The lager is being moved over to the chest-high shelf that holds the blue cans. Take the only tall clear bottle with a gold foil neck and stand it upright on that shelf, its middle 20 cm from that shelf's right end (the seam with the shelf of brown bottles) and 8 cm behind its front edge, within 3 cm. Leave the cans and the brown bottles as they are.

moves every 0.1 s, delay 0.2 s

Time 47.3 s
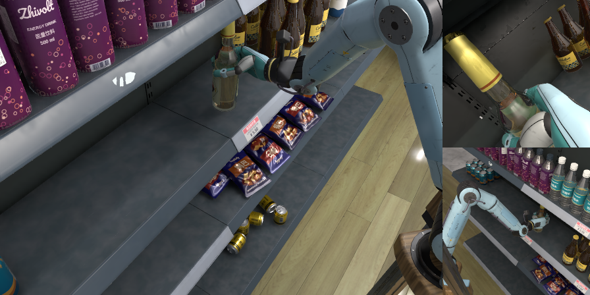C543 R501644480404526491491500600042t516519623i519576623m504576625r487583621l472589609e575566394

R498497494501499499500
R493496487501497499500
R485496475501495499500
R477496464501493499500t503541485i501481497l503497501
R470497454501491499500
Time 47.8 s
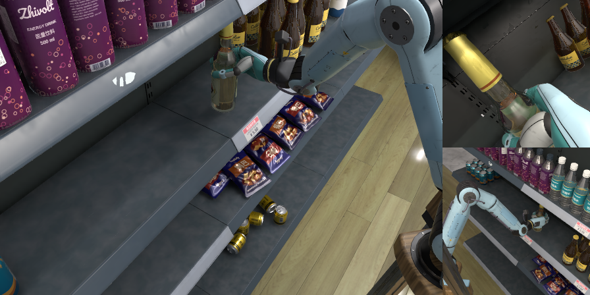C543 R498644476404526489489500599042t516519623i519576623m504576625r487583621l472589609e575565393

R465497448501489499500
R464497445501488498500
R463496444501488498500
R463496443502488498500
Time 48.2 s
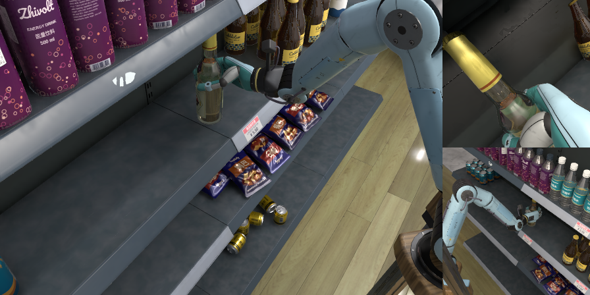C543 R487644460406527478477499597042t515519623i520576624m504576625r487583621l472589609e573564387

R463496443502488499500
R463496443502488499500
R463496444501488499500
R463497445501488499500e492502491
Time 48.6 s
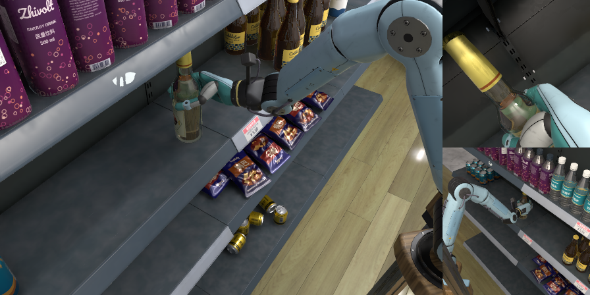C543 R473644441410528466464498593042t515519623i520576624m504576625r487583621l472589609e571564382

R465499447501489499500e490504491
R472504457501492499500e488505493
R481509468e487506493
R489511480e488506496
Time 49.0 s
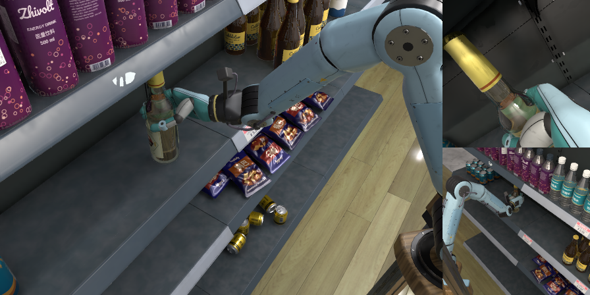C543 R461645423415529455453497588042t515519623i520576624m504576625r487583621l472589609e568565379

R495510490e490506498
Re494504500
hold
R502498499
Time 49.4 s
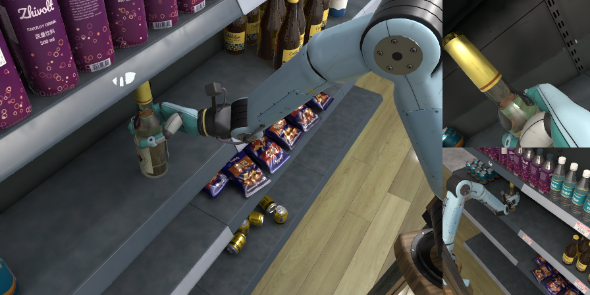C543 R458649419416529454451497587042t515519623i520576624m504576625r487583621l472589609e564566378

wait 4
R503496500
hold
hold
hold
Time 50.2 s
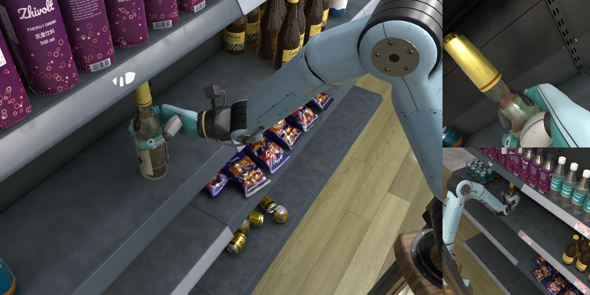C543 R458649418416529454451497587042t515519623i520576624m504576625r487583621l472589609e564567378

hold
R501499499501500500500t500522495i501490499m500494498r500496500l501499500
R501500499t501500500i500499500m500499500r500499500l500501500
Rt501500500i500501500m500501500r500501500
Rt500501500
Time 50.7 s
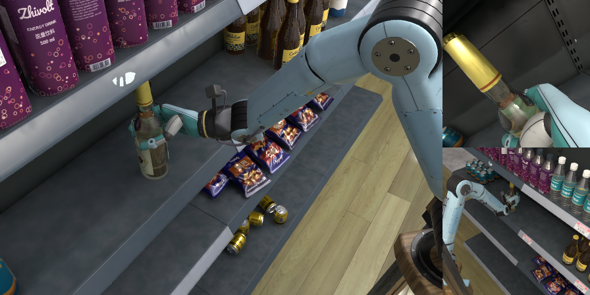C543 R458650419416529454451497587044t515518623i520576624m504576625r487583622l472589609e564567378

R502499499t500502500i500501500m500501500r500502500l500502499
Rt500501500i500501500m500501500r500502500
Rt500497500i500505500m500505500r500505500l501505498
R503499500t500491501i501510501m500510500r500508500l501508497
R508499503t500486501i501513501m500511500r500510500l500513494
R515499507t500487500i501512501m500511500r500510500l499511494
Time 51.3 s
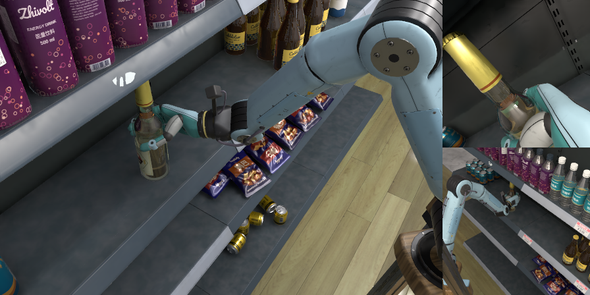C543 R458650419416530454451497587050t515515623i520579624m504579625r487586622l472590609e564567378

R529499515t500489500i501510500m500510500r500510500
R543499522t500491500i500510500m500511500r500508500
R555498527t500490500i500510499m500511500r500507500
R561496527t500491499i500507499m500509500r500505500
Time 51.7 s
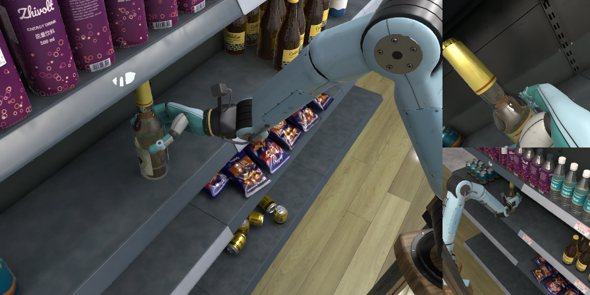C543 R462650421416530454451497587080t515500624i521595625m504594625r487599622l472601604e565566379

R563492522
R560489516
R549489510m500501500
R535492506
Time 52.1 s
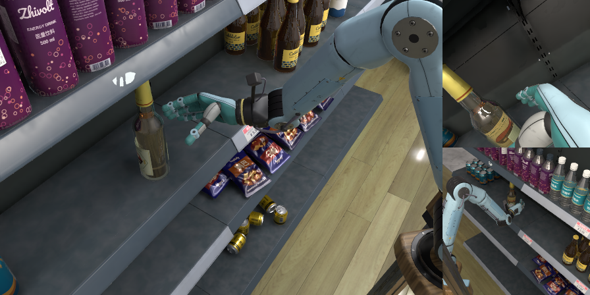C543 R481649429416530455452497587096t515488623i521605624m504605625r487607622l473601604e574562382

R520495502
hold
hold
hold
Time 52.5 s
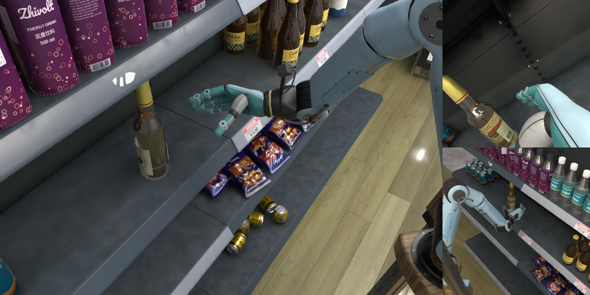C543 R494646432416530455452497587096t515487623i521605624m504606625r487607622l473601604e582559382

hold
hold
hold
R500499499
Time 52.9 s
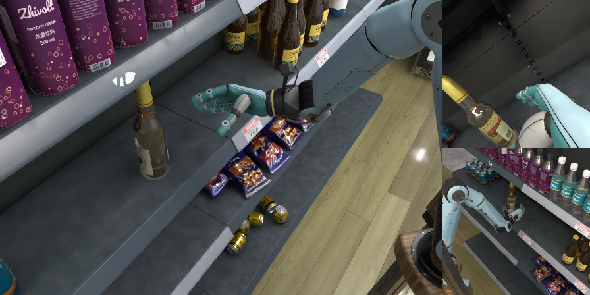C543 R495646432416530454451497587096t515487623i521605624m504606625r487607622l473601604e582559382

hold
hold
hold
hold
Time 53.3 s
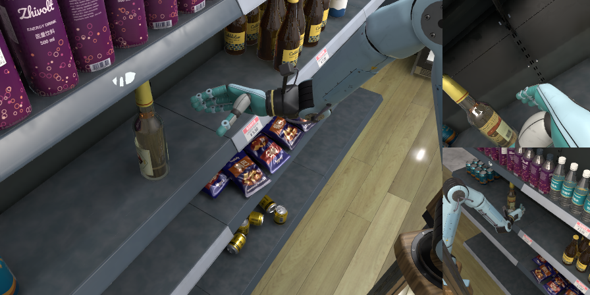C543 R495646432416530454451497587096t515487623i521605624m504606625r487607622l473601604e582559382

done
